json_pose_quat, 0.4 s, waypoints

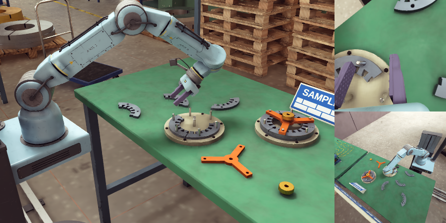R 465 -254 92, -62 40 -67, 54 84 1, 54. Base. Camera -343 -1116 636, 59 66 -46, 74 -68 -2
{"arm": {"position": [0.465, -0.254, 0.092], "rotation": [0.389, -0.254, -0.878, -0.116], "gripper": 0.054}, "base": [0.000, 0.000, 0.000]}

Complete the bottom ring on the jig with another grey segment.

{"arm": {"position": [0.482, -0.231, 0.091], "rotation": [0.410, -0.049, -0.910, -0.026]}}
